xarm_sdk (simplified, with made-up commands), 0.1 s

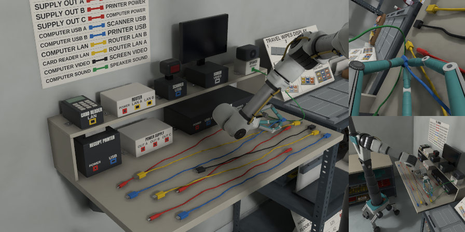R 301 -713 880, -56 -77 -31, 18 26 -95, 8, tips 0 -13 199, 8 4 199, -8 5 199. Base. Camera 107 860 1621, 35 -84 -42, -93 -38 -1
arm.set_servo_cartesian([300.8, -713.4, 880.0, -108.2, -0.3, 144.1])
arm.set_gripper_position(39)
arm.move_thumb(0.0, -13.2, 199.2)
arm.move_index(7.7, 4.1, 199.4)
arm.move_middle(-8.0, 4.8, 199.2)
base.move(0.0, 0.0, 0.0)

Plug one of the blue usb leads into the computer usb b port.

arm.set_servo_cartesian([300.8, -713.4, 880.1, -108.1, -0.2, 144.2])
arm.set_gripper_position(33)
arm.move_thumb(0.0, -10.6, 198.9)
arm.move_index(7.4, 3.9, 199.3)
arm.move_middle(-7.2, 4.0, 199.6)
base.move(0.0, 0.1, 0.0)
